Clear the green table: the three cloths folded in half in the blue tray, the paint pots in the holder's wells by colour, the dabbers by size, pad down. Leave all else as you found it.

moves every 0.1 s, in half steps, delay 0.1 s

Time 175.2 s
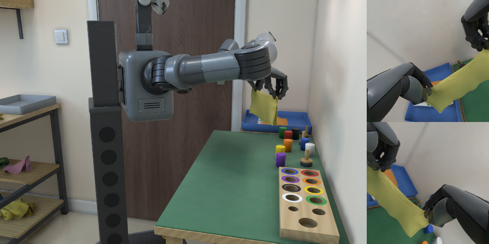C515 R595563592513599504593487535000t516546620i524556625m506556624r487551621e554520492 L585563635513599504403513480000t516452620i525442624m506442624r487447621e500564685

R496510549498512499500 L517510551501508498500
R496508553498512499500 L521510555500508500500
R497508556498512499500 L524508559502508501500
R498506558498512499500 L523506561503508499500
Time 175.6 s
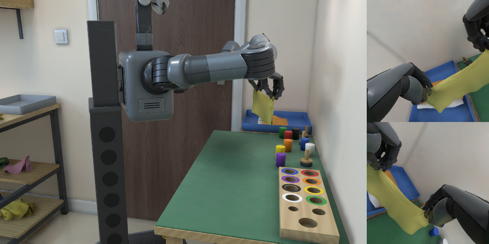C515 R595565601514599503595486528000t516546620i524556625m506556624r487551621e559521504 L589564645514599504402514485000t516452620i525442624m506442624r487447621e495564689

R498504558498510499500 L523504561501508498500
R497502560498508499500 L523504561500508500500
R499504561500508500500 L526504560502508501500
R500504559500510500500 L527504558503506499500
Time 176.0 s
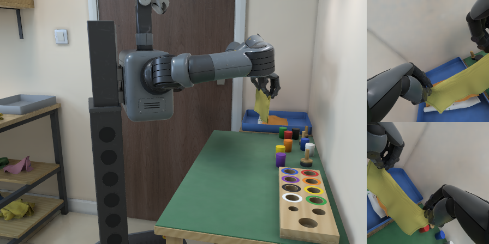C515 R594567615514599499597486520000t516546620i524556625m506556624r487551621e563521520 L595566659513599503401514492000t516452620i525442624m506442624r487447621e491563691

R501504557499508497500 L526504555503506499500
R499502556499506497500 L525504553503504499500
R498504554498506499500 L524502550503504499500
R500504548498506499500 L522502545503504499500
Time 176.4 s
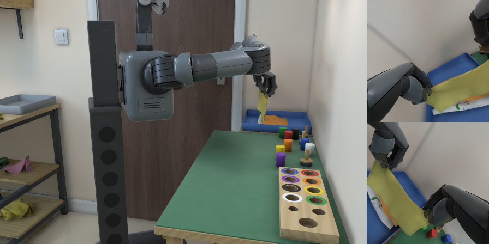C515 R595568628514599498598486514000t516546620i524556625m506556624r487551621e563522535 L601567672514599505401514497000t516452620i525442624m506442624r487447621e492561692

R500504544500506500500 L519504541503504499500
R500508539500506500500 L518508534503502499500
R501514531 L516514529503502499500
R500520520 L509522519
